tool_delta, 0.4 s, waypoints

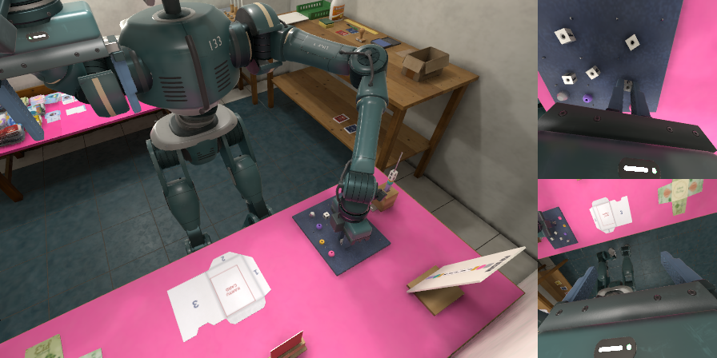R -244 215 324, 0 100 0, -88 0 -47, 110. L 181 677 412, 1 100 0, 29 0 -96, 13. Base. Camera 702, -2 73 69, 100 3 0

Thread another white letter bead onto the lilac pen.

R500500500 L501499483499499501497 B500500500
